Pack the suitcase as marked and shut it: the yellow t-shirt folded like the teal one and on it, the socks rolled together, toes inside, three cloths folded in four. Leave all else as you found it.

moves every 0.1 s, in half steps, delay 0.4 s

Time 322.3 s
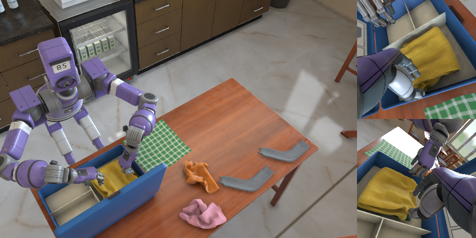C549 R415827434514599504588486546032t515523625i521570625m504570625r488571622e322808439 L453839465523594525564466569030t515476624i521430626m504430626r487430622e470807536

L499500497497500503500t500508500i500492500m500492500r500492500
L500500496494502504500t500514500i500487500m500487500r500488500
L500502494493502506500t500517500i500483500m500484500r500483500
L499502491492502510500t500518500i500482500m500482500r500484500
L499500491492502510500t500518500i500482500m500482500r500481500
L499500491490502509500t500516499i500486499m500482499r500483500
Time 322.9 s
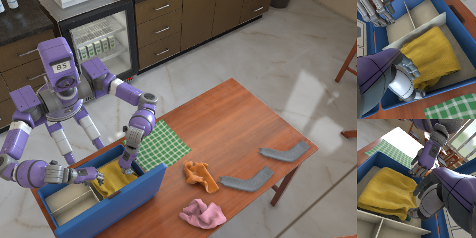C549 R415827434514599504588485546032t515523625i521570625m504570625r488571622e322808439 L453839464522595524564468570040t515480624i521426626m504426626r487425622e470807537

L499502491490504509500t500513498i500491499m500487499r500489500e505504509
L499502491490504509500i500493498r500493499
L499502491490502509500
L497504492492502510500
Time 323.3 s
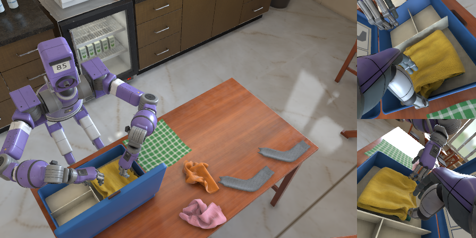C549 R415827434514599504588486546032t515523625i521570625m504570625r488571622e322808439 L453839462517597518567475570078t515499625i521406626m504407626r487407622e471809537

L497502492492502510500r500499500
L499504493490502509500
L497504492490502509500
L497502492492504510500
